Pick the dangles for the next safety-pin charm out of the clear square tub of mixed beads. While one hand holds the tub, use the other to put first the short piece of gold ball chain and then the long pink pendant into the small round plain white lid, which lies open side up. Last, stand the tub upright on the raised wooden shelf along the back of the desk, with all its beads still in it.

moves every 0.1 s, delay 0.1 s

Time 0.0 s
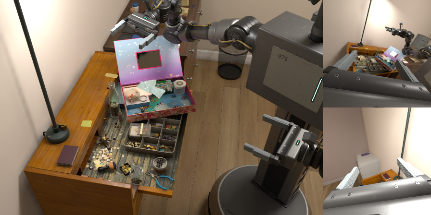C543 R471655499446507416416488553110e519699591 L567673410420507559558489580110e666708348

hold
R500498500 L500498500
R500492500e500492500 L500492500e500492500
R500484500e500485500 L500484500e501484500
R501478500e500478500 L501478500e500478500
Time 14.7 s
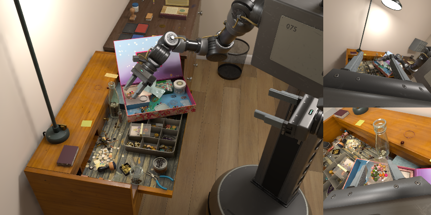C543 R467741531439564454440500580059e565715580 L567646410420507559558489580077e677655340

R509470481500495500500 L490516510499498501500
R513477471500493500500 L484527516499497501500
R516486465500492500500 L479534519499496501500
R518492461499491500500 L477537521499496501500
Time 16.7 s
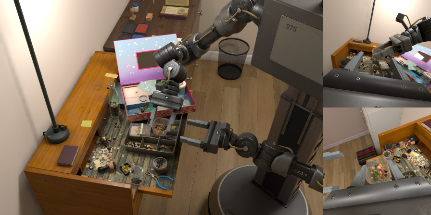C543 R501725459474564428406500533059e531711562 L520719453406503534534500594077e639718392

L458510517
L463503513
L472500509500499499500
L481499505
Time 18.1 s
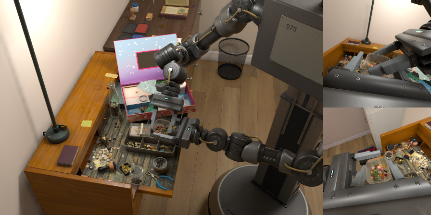C543 R501726458476564427405500532059e530711560 L499723462405504532532500595077e619714409

hold
L500500500500500500495
hold
hold
L501500500500500501495
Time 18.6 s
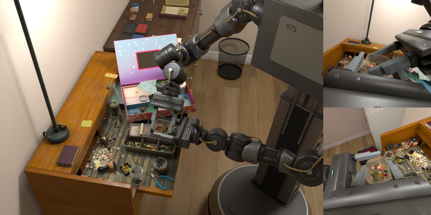C543 R501726458476564427405500532059e530711560 L498723462405504532532500595072e619714409

hold
L500500499500500500495
hold
L500500498500499500495
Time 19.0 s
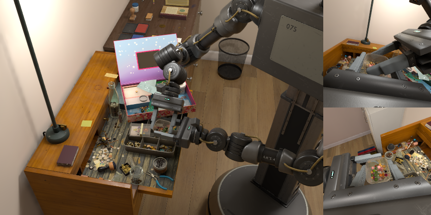C543 R501726458476564427405500532058e531711560 L499723463406503533533500595064e619714409

hold
L500500498500500500495
hold
L500500498500500500505
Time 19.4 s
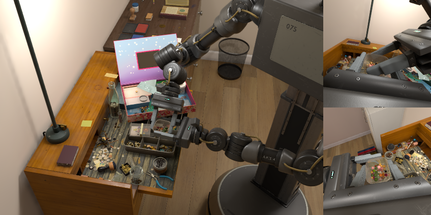C543 R501726458475564427405500532059e531711560 L499723463406503533533500595063e619714409

hold
hold
R500499501500500500517
hold
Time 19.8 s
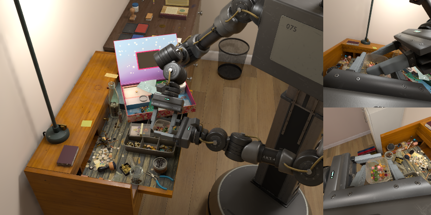C543 R501726458475564427405500532059e531711560 L499723463406503533533500595063e619714409

hold
R501500500 L501499500500500500505
L501499500
L500500500
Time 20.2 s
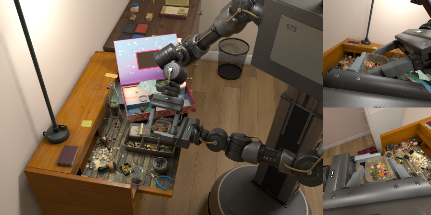C543 R501725458475564427405500532076e530711560 L499723462405503532532500595062e619714409

R500494500e491493502
R500483500e476480505 L500500500500500500505
R500476500501497501500e464467506
R500475500503493502500e461460505
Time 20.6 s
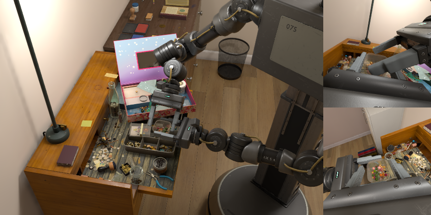C543 R502721458476564427405500532076e526707561 L499723462405503532532500595062e619714409

R500482501504488502460e466459505
R500492501506484502460e473465505
R500499502507483503460e478471503
R500501502506482503460e483475500 L500499500
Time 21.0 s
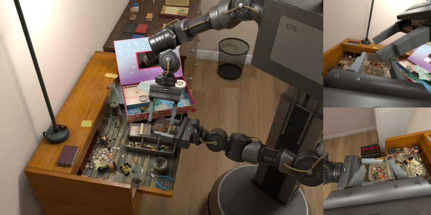C543 R501715458487569429401495513060e511691563 L499723462405503532532500595062e619714409

R500501502506482503460e484477498
R499501502507482503469e483476494
R499501502507482503500e484479491
R499501501506482503500e485479490
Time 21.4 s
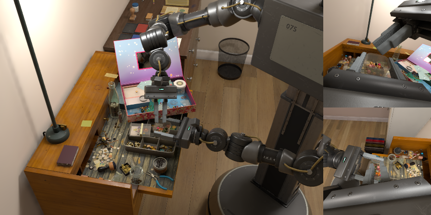C543 R501715459502576435402490486009e504681563 L499723462405503532532500595062e619714409

R499502502507482504500e485477489
R499501503507482504500e485476487
R499501503507482503500e486478486
R499501503506482503500e487479484
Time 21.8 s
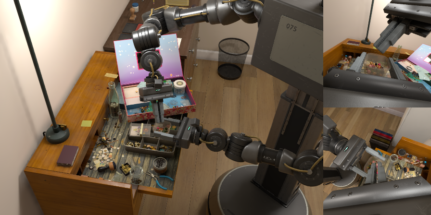C543 R501716460514582445410488458006e497671558 L499723462405504532532500595062e619714409

R499501503506482503500e488479483
R499501503507483504500e489480481
R499501503507483504500e490481480
R498501503507482503500e490479478
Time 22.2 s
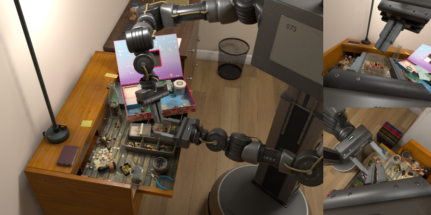C543 R500717461524588460427489432006e491660548 L499723462405503532532500595062e619714409

R498501503507482503500e491478478
R498501503507482504500e492477477
R497501504507483504500e493477476
R497500503507482503500e495476476
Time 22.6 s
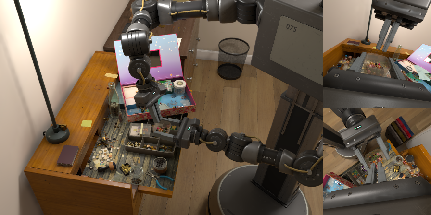C543 R499717463528593477449494414006e487650539 L499723462405503532532500595062e619714409

R498500503506483503500e496479477
R498501503505486503500e497483480
R498500502504490502500
R499500501
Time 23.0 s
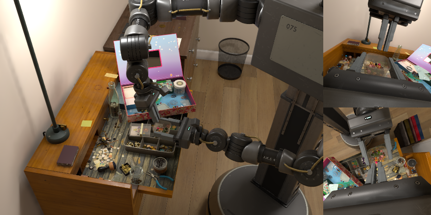C543 R498717464528595490468499405006e486643530 L499723462405503532532500595062e619714409

hold
hold
hold
R506508498501497499500e501496495
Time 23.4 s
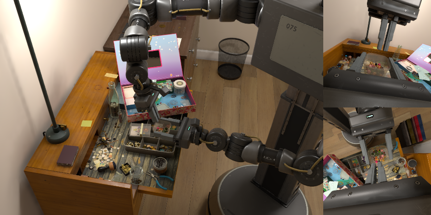C543 R498718464528595490469500405006e486643530 L499723462405504532532500595062e619714409

R510518496502494498500e501497487
R510522496e500499487
R508522498501498500500e500501491
R505516500500499500500e501501497
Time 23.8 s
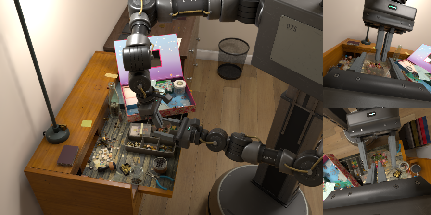C543 R502726463530595494474502403006e486642525 L499723462405503532532500595062e619714409

R503509500e500499498
hold
hold
hold
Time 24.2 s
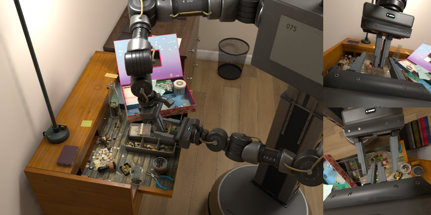C543 R502728463530595494475502403006e486642524 L499724462405504532532500595062e619714409

hold
hold
hold
hold
hold
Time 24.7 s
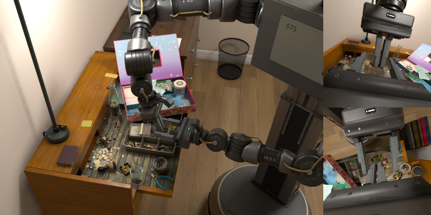C543 R502728463530595494475502403006e486642524 L499724462405504532532500595062e619714409

R499495501e500492500
R496488502e500485501
R494482502e500482502
R492479502e500483503
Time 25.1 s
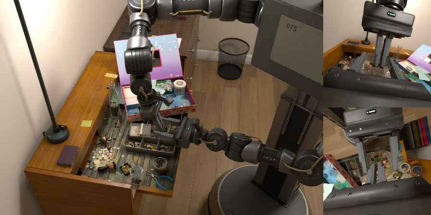C543 R501725463530595494475502403006e486637525 L498723462405503532532500595062e619714409

R493483501e499483503
R495490502e501487500
R497495501
hold
